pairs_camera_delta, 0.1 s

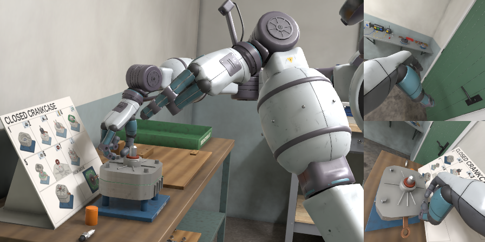R -184 106 1645, -7 98 19, -64 10 -76, 9, tips 24 37 134, 26 79 135, 9 54 93. L -43 -28 1008, -82 52 23, 14 -20 97, 68, tips 21 2 153, 21 -118 155, 9 -54 93. Base. Camera 1380, 7 -98 -17

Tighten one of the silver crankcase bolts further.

R: position x=-1 y=+0 z=-2 rotation rx=+0.8 ry=-19.8 rz=-4.1 thumb thumb_x=+0 thumb_y=+0 thumb_z=+0 index index_x=+1 index_y=+0 index_z=+0 middle middle_x=+0 middle_y=+0 middle_z=-1 | L: position x=-1 y=+0 z=+0 grip=-1 thumb thumb_x=+0 thumb_y=-1 thumb_z=+0 index index_x=+0 index_y=+0 index_z=+0 middle middle_x=+0 middle_y=+0 middle_z=+0 | base forward=+0 left=+0 turn_left=+0.0
